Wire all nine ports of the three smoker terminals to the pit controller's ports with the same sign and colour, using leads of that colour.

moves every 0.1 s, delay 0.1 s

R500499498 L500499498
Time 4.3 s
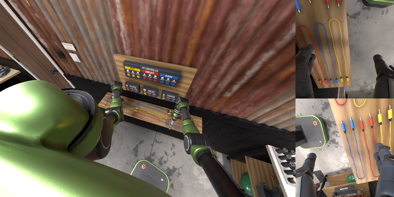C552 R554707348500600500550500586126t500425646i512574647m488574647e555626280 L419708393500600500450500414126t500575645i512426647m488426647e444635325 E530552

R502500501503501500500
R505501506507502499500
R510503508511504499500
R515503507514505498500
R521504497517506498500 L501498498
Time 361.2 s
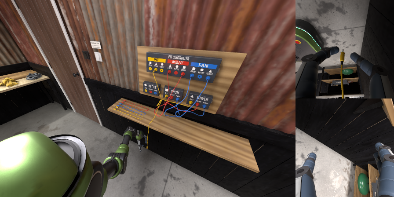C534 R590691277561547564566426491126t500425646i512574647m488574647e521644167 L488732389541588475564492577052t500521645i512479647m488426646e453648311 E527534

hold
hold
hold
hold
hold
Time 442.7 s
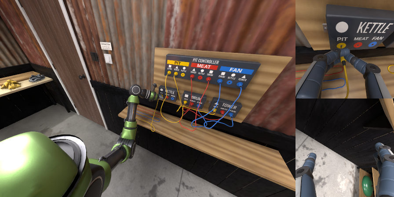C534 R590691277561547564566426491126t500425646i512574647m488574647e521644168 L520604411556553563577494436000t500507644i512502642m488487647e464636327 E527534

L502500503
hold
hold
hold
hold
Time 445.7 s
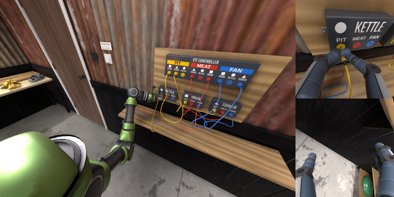C534 R590691276561547564566426491126t500425646i512574647m488574647e521644167 L520604411564543563571497430000t500508645i512503642m488488646e462638324 E527534

hold
L501499501t500478488m500532480
hold
hold
hold
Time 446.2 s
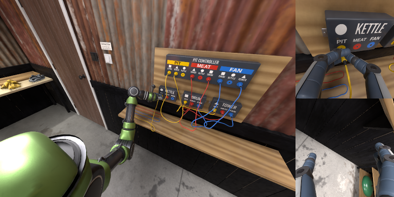C534 R590691277561547564566426491126t500425646i512574647m488574647e521644168 L520604412564543563571497430000t500508645i512503642m488488646e462637325 E527534

L501500500t500476487i500512492m500534479
L503501503t500474485i500514491m500535477
L505501505t500473485
L505501506t500473484
L505501505
L505501505
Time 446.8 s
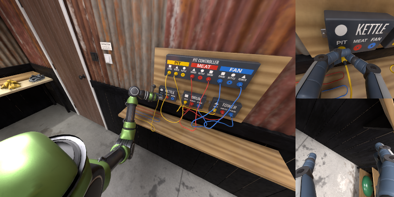C534 R590691277561547564566426491126t500425646i512574647m488574647e521645168 L521604414564543563571497430000t500508645i512504641m488488646e463636326 E527534

L505501505
L505501505
hold
hold
L505501504
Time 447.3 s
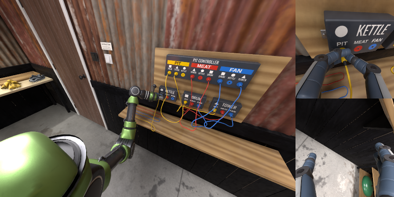C534 R591691277561547564566426491126t500425646i512574647m488574647e521645168 L522604415564543563571497430000t500507644i512504641m488488646e463636327 E527534

hold
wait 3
L501500500
L501500499
L500500498
L499500497
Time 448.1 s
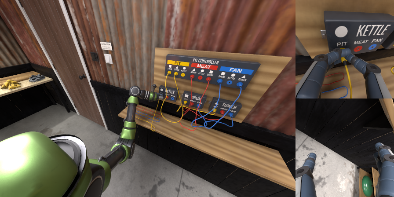C534 R590691277561547564566426491126t500425646i512574647m488574647e521644168 L522604414564543564572497430000t500507644i512504641m488488646e463636326 E527534

L499500497
hold
hold
L499499497t500480490i500510494m500528484
L499499496t500493497i500504498m500511496
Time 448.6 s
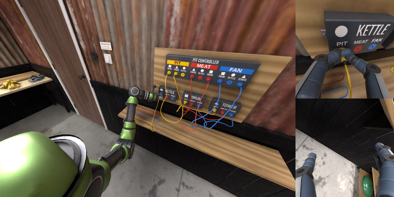C534 R590691276561547564566426491126t500425646i512574647m488574647e520644167 L521604414564543564571497430000t500507644i512504641m488488646e462637325 E527534

Lt500501500i500499500m500499500
L498499494t500502500i500498500m500498500
L492496488t500503499i500497499m500498499
L484492480t500504499i500496499m500498499
L475488472500499500500t500505500i500488502m500496499
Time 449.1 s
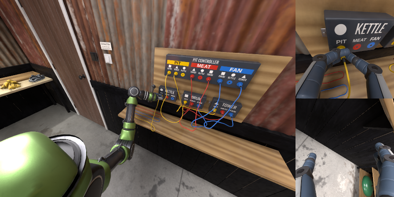C534 R590691276561547564566426491126t500425646i512574647m488574647e520644167 L519603410564543564571497430001t500511644i512501641m488484646e461638324 E527534

L468486468500497500500t500505501i500487504m500498500
L458489471499491501500i500488504m500501501
L451494477499485502500t500502501i500492503
L446498483499480502500
L444500487499477502500
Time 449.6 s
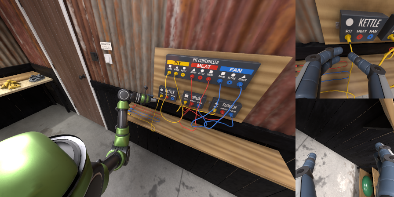C534 R590691277561547564566426491126t500425646i512574647m488574647e521644167 L501600400553545572581498442014t500516645i512486646m488484647e455644318 E527534

L444500488499476502500
L444500489498476502500
L445500489498476502500
L445501489499476503500
L446502489499476503500
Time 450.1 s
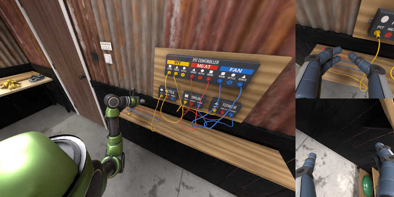C534 R590691277561547564566426491126t500425646i512574647m488574647e521644168 L479600396527548584595499470015t500516645i512485646m488484647e450648312 E527534

L448502490499476503500
L454505493498476503500
L461509496497477504500
L472515500496477505500
L481521504496477506500
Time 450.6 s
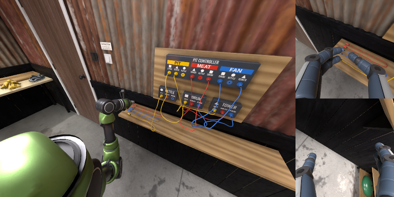C534 R590691277561547564566426491126t500425646i512574647m488574647e521645168 L457603394494550586600503505015t500516645i512485646m488484647e447651306 E527534

L491526509495477507500
L499530512495478507500
L505534515494478507500
L509537517494478507500
L511540519495478507500
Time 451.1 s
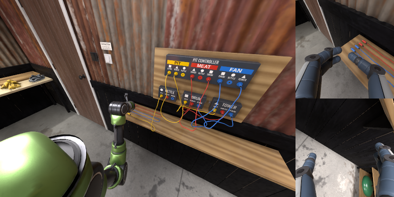C534 R590691277561547564566426491126t500425646i512574647m488574647e521644168 L454616399462555574592514536015t500516645i512485646m488484647e454653302 E527534

L513542521495478507500
L514545523496478507500
L515546525497478507500
L515546525497479507500
L515543524498480506500
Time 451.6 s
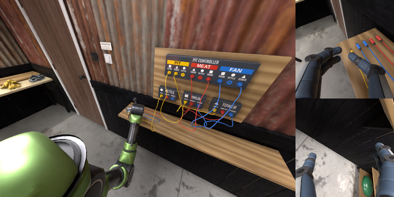C534 R590691277561547564566426491126t500425646i512574647m488574647e521644168 L459635408435554553573527563015t500516645i512485646m488484647e463652301 E527534

L512536520498484504500
L509527515499488503500
L505515508
L503506503500497501500
hold
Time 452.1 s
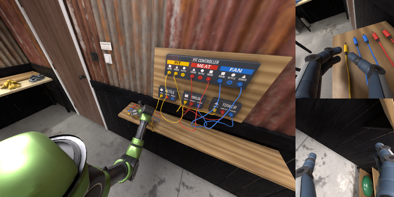C534 R590691276561547564567426491126t500425646i512574647m488574647e520644167 L463648415423551537558532575015t500516645i512485646m488484647e468649307 E527534

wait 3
L499499499
L498499499
hold
L499499500
hold
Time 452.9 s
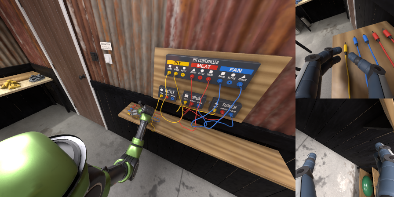C534 R590691277561547564566426491126t500425646i512574647m488574647e521644167 L463648415422551537557532575015t500516645i512485646m488484647e469649307 E527534

hold
hold
L493502502500503500500m500501500
L486506505500506500500t500496498i500503499m500504498
L478510508500509500500t500499500i500499500m500501500
L475512510501510500500t500495498i500504499m500504499
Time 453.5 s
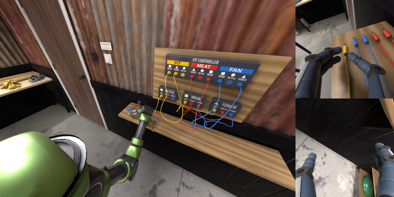C534 R590691277561547564567426491126t500425646i512574647m488574647e520644167 L460649417424551540560533573011t500515645i512486646m488486646e466650306 E527534

L479514509500508500500t500490496i500507497m500507497
L485514506500505500500t500486494i500511496m500511496
L493512503500503500500t500504502i500497501m500497501
L497507500i500494503
L497504493501500500500t500512505m500492503
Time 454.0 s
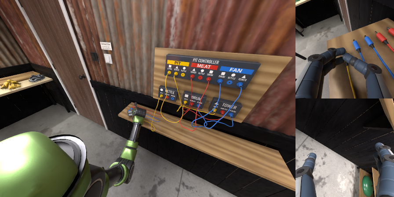C534 R590691277561547564566426491126t500425646i512574647m488574647e521644168 L453655420428551547567532567000t500507642i512491644m488491645e462651304 E527534

L493501486t500507503m500496502
L489500477502498501500t500503501m500499500
L487500473503498501500t500501500
L489501477505498500500t500499500m500501500
L492501485507499498500t500499500
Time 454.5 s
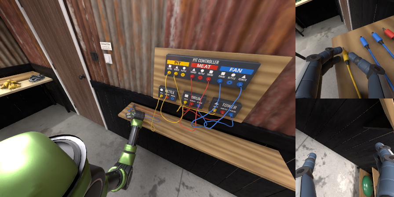C534 R590691277561547564566426491126t500425646i512574647m488574647e521644168 L450656414427549547566531568013t500516646i512486647m488486646e461654298 E527534

L496501492509499496500
L497500495509500495500
L498500495509500495500
L498500496508501495500
L499500496508500496500
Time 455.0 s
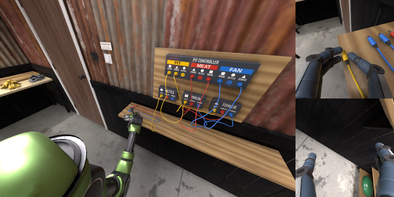C534 R590691277561547564567426491126t500425646i512574647m488574647e521644168 L448656410430547553567518572012t500515646i512486647m488486647e458657288 E527534

L499500497507500497500
L499500498504500498500
hold
hold
L500499499
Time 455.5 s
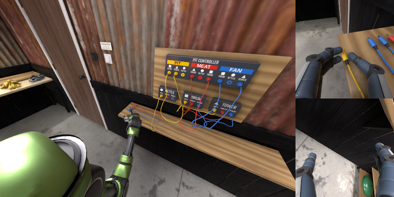C534 R590691277561547564566426491126t500425646i512574647m488574647e521645168 L448657410432546557568511573012t500515646i512486647m488486647e457658286 E527534

hold
Lt500495500i500504500m500505500
Lt500494500i500505500
Lt500494500i500505500m500506500
Lt500500499i500505500m500501499
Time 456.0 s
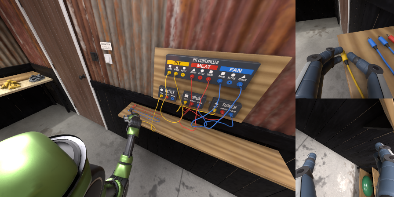C534 R590691277561547564566426491126t500425646i512574647m488574647e521644168 L448657410432546557568511573006t500512646i512490647m488488648e457658286 E527534

Li500505500
Lt500492497i500503498m500507497
Lt500480491i500511494m500516494
Lt500471484i500518490m500524489
Lt500472483i500518490m500529485
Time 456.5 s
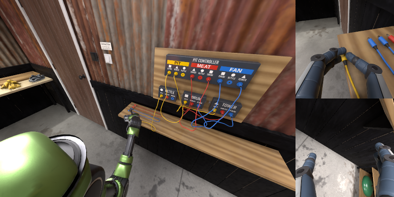C534 R590691277561547564566426491126t500425646i512574647m488574647e521644168 L448657410432546557568511573000t500509645i512496645m488487647e457658286 E527534

Lt500477486m500532483
Li500513492
Lm500533482
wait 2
L500487498
L499473496501501499500
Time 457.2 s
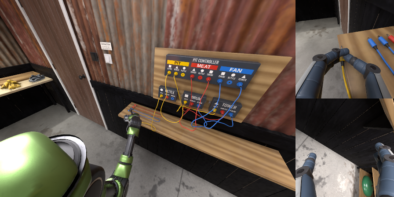C534 R590691277561547564566426491126t500425646i512574647m488574647e521644168 L448656409432546556568511573000t500505643i512501642m488486648e457658286 E527534

L500457492502504494500t500479488
L501450487502508489500
L502449484502511485500
L503452482503513483500
L503456481503514482500
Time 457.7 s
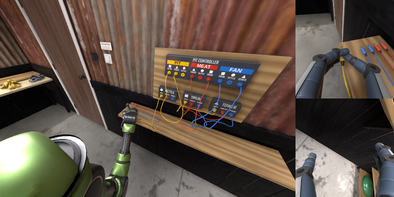C534 R590691277561547564566426491126t500425646i512574647m488574647e521644168 L449637405447554565576497565000t500505643i512501642m488486648e456658288 E527534

L503457481503514482500m500534481
L503457481503514482500
L503457482503514482500
L503458482503514481500
L503458482503514481500
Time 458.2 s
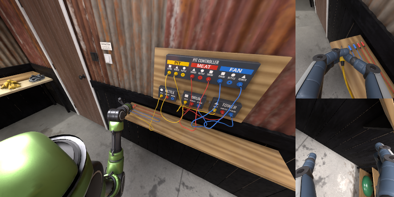C534 R590691277561547564566426491126t500425646i512574647m488574647e521644168 L451619398477561576584473547000t500505643i512501642m488486648e451656293 E527534

L504458482503514481500t500480489m500534480
L504458482503514482500
L504459482503514482500
L504459482503514481500
L507460482503514481500
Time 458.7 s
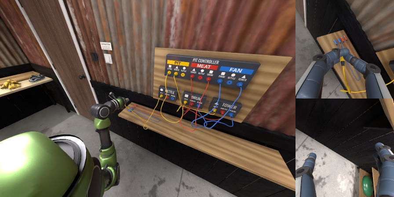C534 R590691277561547564566426491126t500425646i512574647m488574647e521644168 L453603391507560580581450530000t500505643i512501642m488486648e445654299 E527534

L511460483503515481500
L521461484504515481500
L531462485503514482500
L543465487503513482500
L553469489503513483500
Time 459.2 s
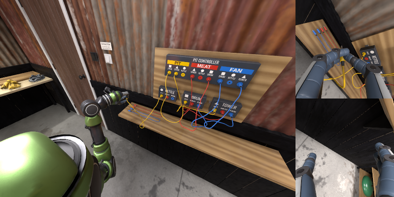C534 R590691277561547564566426491126t500425646i512574647m488574647e521644168 L464585384542549577567426510000t500505643i512501642m488486648e439649306 E527534

L559474492503512484500t500480490m500535479
L563477493503511486500
L564478493503510487500
L564479493503510487500
L564479494502510487500
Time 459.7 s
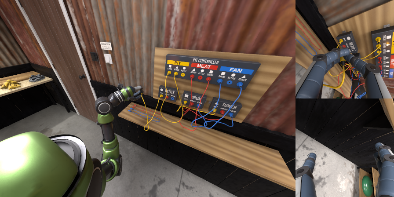C534 R590691277561547564566426491126t500425646i512574647m488574647e521644168 L488575381561536570552415498000t500506644i512501642m488486648e447649308 E527534

L563479494502509487500
L564479494502509487500
L564479494503510487500
L563480496503510487500
L562479499503510487500
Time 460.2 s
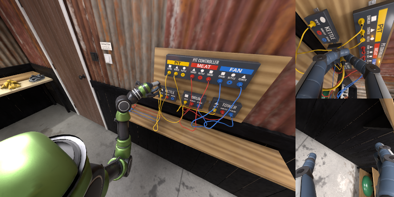C534 R590691277561547564566426491126t500425646i512574647m488574647e521644168 L519565379577519560532406489000t500506644i512501642m488486648e462648310 E527534

L558479508502509487500
L554480518502508488500
L545482529502507490500
L537484534502506491500t500481490m500535478
L527486533501505493500
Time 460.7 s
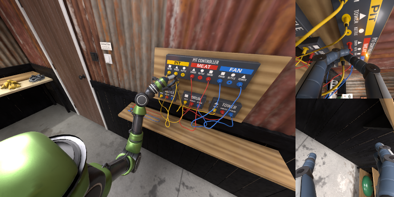C534 R590691277561547564567426491126t500425646i512574647m488574647e520644168 L541557388586504551515403483000t500506644i512501642m488487648e473642316 E527534

L518490527501504495500
L509493516t500474483m500529486
L504496507
L500498502
hold
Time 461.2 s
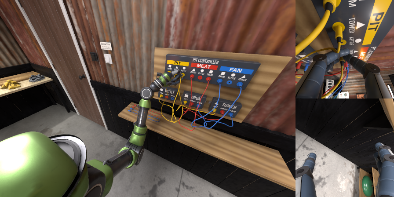C534 R590691277561547564566426491126t500425646i512574647m488574647e520644167 L546554395588500548510402482000t500504642i512501642m488485649e475638320 E527534

hold
hold
hold
hold
hold
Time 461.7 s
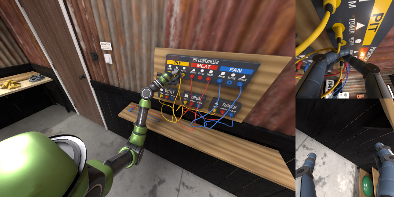C534 R590691277561547564567426491126t500425646i512574647m488574647e520644168 L546555395588500548510402482000t500503642i512501642m488485649e475638320 E527534

L500499499
L500499499499500500500
L500498501498501501500
L500497502497501501500
L500497503497502502500
L501498503497501502500
L501498504
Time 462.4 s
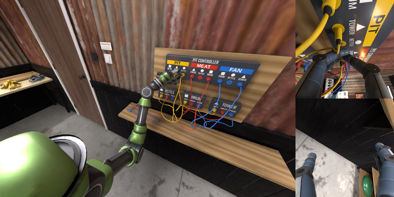C534 R590691277561547564567426491126t500425646i512574647m488574647e520644168 L547554396589504546512402486000t500503642i512501642m488485649e475636322 E527534

L501498504
L502499504
L502499504
L502499504
L501499503
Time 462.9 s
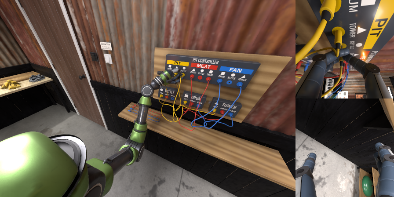C534 R590691277561547564567426491126t500425646i512574647m488574647e520644168 L548554398588505546512402487000t500503642i512501642m488485649e476635323 E527534

hold
L500499501
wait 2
L501499502t500474482i500516491m500534482
L502499505t500473481i500516490m500535481
L504499506
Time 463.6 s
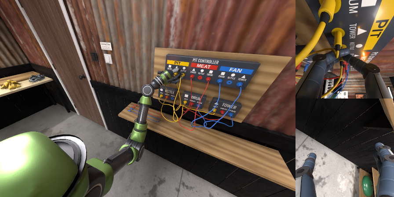C534 R590691277561547564567426491126t500425646i512574647m488574647e521644168 L548554399589505546512402487000t500503642i512501642m488485649e476635324 E527534

L504499506i500516490
L504499505
L504499506
L504499506
hold
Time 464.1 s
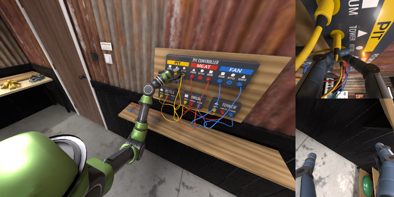C534 R590691277561547564566426491126t500425646i512574647m488574647e521645168 L549554400589505546512402487000t500502641i512501642m488485649e477634325 E527534

hold
L503499504
L503499504
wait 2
L500500500500500500500
L499500500
L499500499
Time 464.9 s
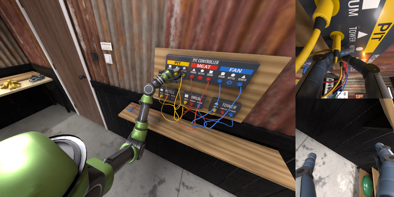C534 R590691277561547564566426491126t500425646i512574647m488574647e521645168 L549554400589505546512402487000t500502641i512501642m488485649e477634325 E527534

L498499498
L498499497
hold
hold
hold
